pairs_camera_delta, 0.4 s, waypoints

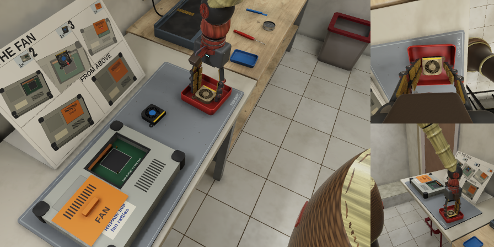R 67 -102 951, -4 64 77, 81 47 -35, 66. Camera 707, 3 -63 -78

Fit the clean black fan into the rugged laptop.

position x=-2 y=-16 z=-22 rotation rx=-0.1 ry=+0.9 rz=+1.2
